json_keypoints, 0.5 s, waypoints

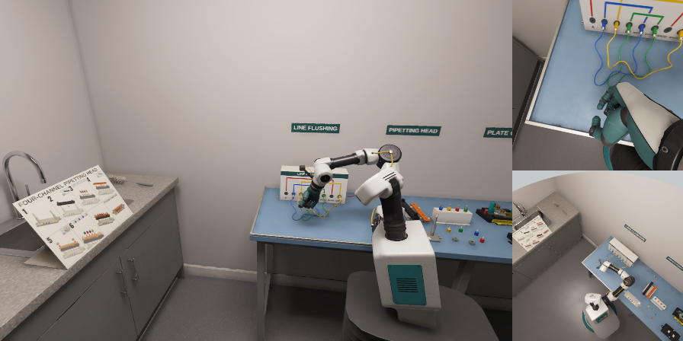R 467 -293 122, 43 48 -77, 4 -86 -51, 6, tips 17 32 107, 18 62 108, 7 43 74, -10 40 66, -22 39 59. Base. Camera 266 859 746, 33 -88 -34, -94 -35 0
{"arm": {"points": [415.5, -349.9, 214.3, 466.4, -281.7, 128.7, 467.4, -303.7, 115.6], "thumb": [17.1, 31.9, 106.8], "index": [17.9, 61.9, 107.6], "middle": [6.7, 43.1, 73.9], "ring": [-10.2, 40.1, 65.8], "little": [-21.8, 38.8, 59.1]}, "base": [0.0, 0.0, 0.000]}

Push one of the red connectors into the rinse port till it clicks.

{"arm": {"points": [416.1, -350.1, 214.1, 466.9, -282.0, 128.5, 467.9, -304.0, 115.4], "thumb": [17.3, 31.9, 107.1], "index": [17.7, 61.7, 107.4], "middle": [6.7, 43.2, 74.0], "ring": [-10.2, 40.0, 65.8], "little": [-21.2, 39.2, 58.3]}, "base": [18.2, 10.2, -0.195]}
